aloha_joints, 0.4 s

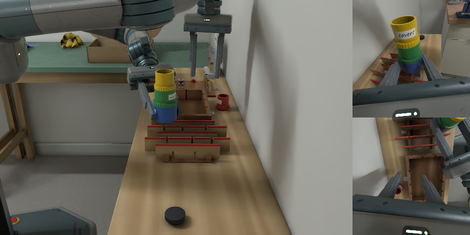R joints 98 35 -90 89 -83 97 -7, 654 -213 151, -3 -4 -100, -88 47 1, 60. L joints 74 5 -91 100 -130 26 25, 506 -333 92, 8 -91 -41, -100 -9 0, 58. Torso joints 680. Base. Camera 338 -1086 427, 23 88 -41, 97 -25 0
[1.286, 0.079, -1.596, 1.748, -2.265, 0.462, 0.443, 0.46, 1.711, 0.608, -1.568, 1.561, -1.457, 1.702, -0.127, 0.47, 0.680, 0.000, 0.000, 0.000]

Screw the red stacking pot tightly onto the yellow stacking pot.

[1.287, 0.079, -1.595, 1.748, -2.264, 0.462, 0.443, 0.41, 1.639, 0.453, -1.596, 1.358, -1.566, 1.610, -1.206, 0.47, 0.680, 0.000, 0.000, 0.000]
